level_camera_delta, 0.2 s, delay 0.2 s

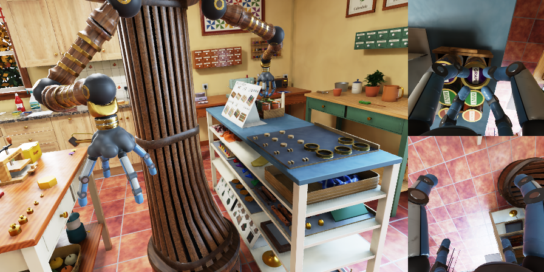R -279 349 634, 0 100 0, 73 0 68, 195, tips 0 -110 179, 109 0 179, 0 109 179, -109 0 179. L 472 363 1955, 0 100 0, 45 0 90, 45, tips 0 33 178, 32 0 177, 0 -32 177, -31 0 177. Base. Camera 505, -3 33 94, 100 9 0

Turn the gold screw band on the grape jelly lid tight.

R500500499m500500500 L499513500500521501505t500501501i503500501m500496501r496500501 B500500500
